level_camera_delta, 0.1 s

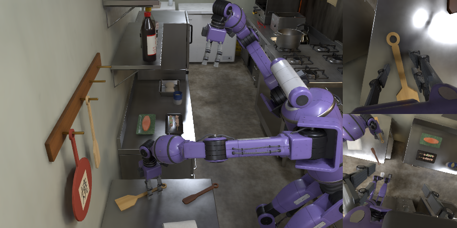R 171 551 1419, -20 98 -1, -1 1 100, 128. L -106 1112 1139, 0 100 0, 52 0 -85, 59. Camera 1132, 0 51 86, 100 1 0

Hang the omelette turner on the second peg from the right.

R500500500 L500501500500500500490
